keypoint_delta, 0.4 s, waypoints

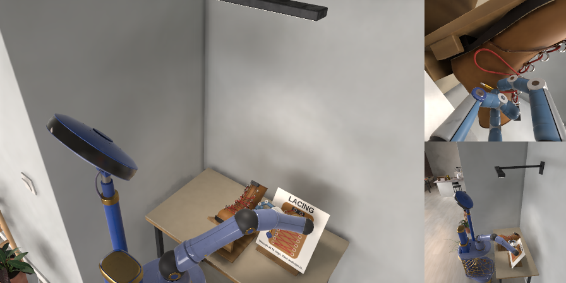R 227 1201 1153, -78 24 58, -18 -97 16, 19, tips 0 27 100, 10 6 133, -11 6 133. Base. Camera 2174, 1 57 82, 100 -2 0

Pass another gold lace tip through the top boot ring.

R496499498510515502505508505t500500498i500500500m500500499 B500500500
